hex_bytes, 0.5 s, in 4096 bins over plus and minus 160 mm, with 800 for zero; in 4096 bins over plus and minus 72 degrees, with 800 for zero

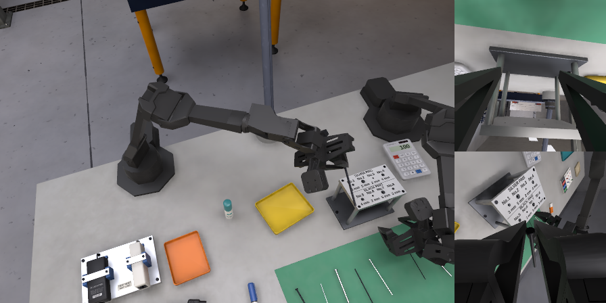R 251 660 407, 72 69 -4, 67 -72 -17, 9. L 407 840 320, -24 71 66, -93 3 -36, 66. Camera 905, -6 82 58, 100 7 0

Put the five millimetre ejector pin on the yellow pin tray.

7B34AF71298385E3D7FFF800800800800800800000
